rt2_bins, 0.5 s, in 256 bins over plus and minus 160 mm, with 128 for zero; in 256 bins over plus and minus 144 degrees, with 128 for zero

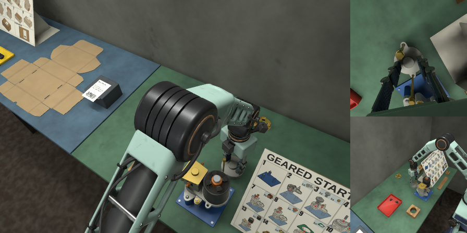R 568 -21 905, -1 0 -100, -32 -95 0, 46. Base. Camera 163 -159 1719, 45 42 -79, 58 -81 -10

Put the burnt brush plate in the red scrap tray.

0 128 128 159 128 128 128 171 128 128 128
